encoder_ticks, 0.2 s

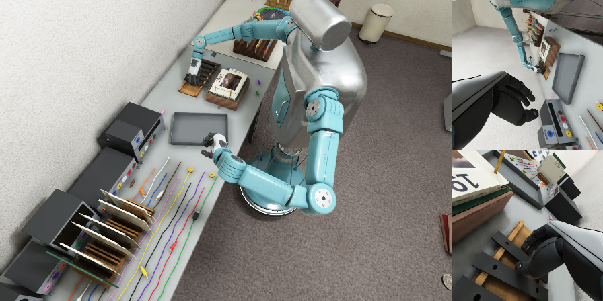R joints 56 49 -61 53 110 -60 -80, 528 -375 25, 0 0 -100, 44 90 0, 27, tips 15 26 124, 24 68 125, 6 68 125. L joints 30 71 -13 107 123 -62 -99, 469 288 301, 61 -33 -72, 26 94 -21, 15, tips 15 -32 124, 23 -62 126, 6 -62 126. Torso joints 328. Base. Camera 458 836 1110, -7 -55 -83, -100 4 5
2681,2601,1352,2647,3299,1368,1141,27,15,26,124,24,68,125,6,68,125,2389,2851,1897,3271,3447,1340,916,15,15,-32,124,23,-62,126,6,-62,126,328,0,0,2048

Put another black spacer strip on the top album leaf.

2681,2601,1352,2648,3299,1368,1141,18,15,31,124,24,64,125,6,64,125,2389,2851,1897,3271,3447,1341,917,15,15,-31,124,23,-62,126,6,-62,126,328,0,0,2048
